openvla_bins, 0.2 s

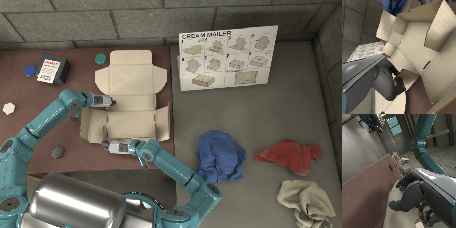R -254 137 1369, -39 -6 92, -91 -9 -40, 41, tips 15 19 124, 21 75 125, 5 75 125. L -293 -57 1418, -1 -7 100, -100 1 -1, 0, tips 18 -38 106, 19 -52 108, 7 -44 63. Base. Camera 1384, 0 -32 -95

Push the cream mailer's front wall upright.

128 128 128 128 128 128 110 128 128 128 128 128 128 128 128 128 127 138 123 140 129 127 0 128 128 129 128 129 128 128 127 127 128 128 128
